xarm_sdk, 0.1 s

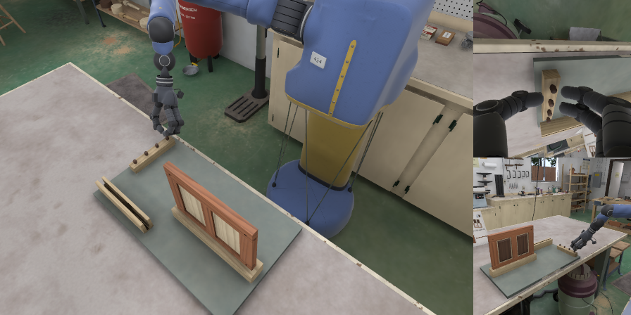R 670 -379 76, 46 26 -85, 0 96 29, 26, tips 0 -26 159, 15 23 160, -15 23 160. Base. Camera 1107 356 890, -48 -42 -77, -63 77 -3
arm.set_servo_cartesian([669.5, -379.5, 75.6, 161.2, 26.4, 171.6])
arm.set_gripper_position(147)
arm.move_thumb(0.0, -25.5, 158.9)
arm.move_index(15.2, 23.4, 159.9)
arm.move_middle(-15.2, 23.2, 160.0)
base.move(0.0, 0.0, 0.0)

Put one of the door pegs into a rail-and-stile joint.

arm.set_servo_cartesian([672.1, -376.9, 70.1, 161.2, 26.4, 171.7])
arm.set_gripper_position(118)
arm.move_thumb(0.0, -20.5, 158.9)
arm.move_index(15.2, 19.4, 159.9)
arm.move_middle(-15.2, 19.2, 160.0)
